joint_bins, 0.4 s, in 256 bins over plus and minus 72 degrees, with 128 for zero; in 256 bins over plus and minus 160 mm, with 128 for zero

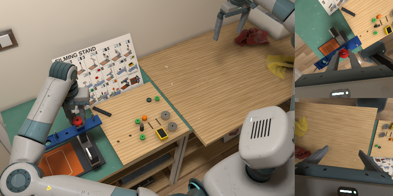R joints 123 40 -108 64 -70 104 -158, 683 -399 348, 0 0 -100, 0 100 0, 128. L joints 109 59 -88 100 103 -106 -157, 568 391 259, 1 0 -100, -36 -93 0, 36. Torso joints 620. Camera -92 431 1123, 57 -30 -76, -44 -90 2

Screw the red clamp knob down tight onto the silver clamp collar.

128 128 128 128 128 128 128 255 130 128 125 128 129 130 170 96 129
